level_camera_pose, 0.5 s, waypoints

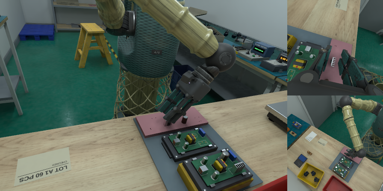R 123 361 451, -54 81 -21, -36 0 93, 32. Camera 441, 6 56 83, 99 -11 0
R531590363446581479464500593032

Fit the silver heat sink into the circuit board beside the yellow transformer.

R531594363
